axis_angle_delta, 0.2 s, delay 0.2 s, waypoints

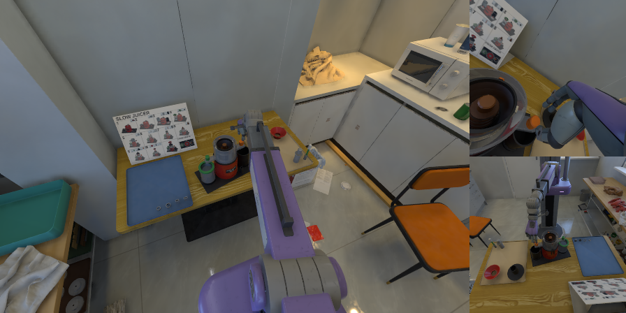R 731 -154 971, 2 0 -100, 99 -14 2, 36, tips 15 22 122, 24 73 123, 6 73 123, -9 31 78, -18 32 70. Base. Head -20 49. Camera 30 145 1672, 62 -23 -75, -35 -94 0

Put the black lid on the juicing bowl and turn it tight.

position: 0.0 0.0 0.0; rotation: -0.74 -0.57 0.36 0.5; gripper: 3.6; thumb: 0.0 0.0 0.0; index: 0.0 0.0 0.0; middle: 0.0 0.0 0.0; ring: 0.0 0.0 -0.1; little: 0.0 0.0 0.0
base: 0.0 -5.7 0.0
